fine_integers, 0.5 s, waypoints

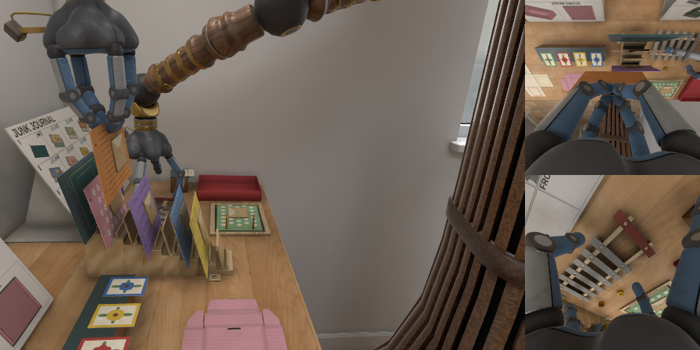R 782 -86 60, 0 0 -100, -97 -25 0, 132, tips 0 -76 179, 146 0 157, 0 76 179, -144 0 160. L 668 261 321, -10 -3 -99, 88 -47 -7, 2, tips 0 11 177, 10 1 178, 0 -10 178, -10 0 178. Base. Camera 318 799 434, 15 -94 -30, -98 -18 6
78191,-8605,5992,24837,-19205,26,13195,0,-7596,17894,14648,-12,15705,13,7560,17877,-14384,15,15958,66773,26112,32071,-26652,-16042,1556,155,0,1135,17729,1049,79,17784,1,-981,17825,-1023,24,17823,0,0,0

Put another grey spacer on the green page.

78121,-8595,2225,24837,-19256,39,13243,0,-7571,17894,14634,-12,15720,14,7563,17876,-14641,15,15708,66789,26099,32070,-26651,-16044,1560,9,-100,-665,16529,-1651,-321,15883,101,2219,15425,1977,26,15619,5,3,1
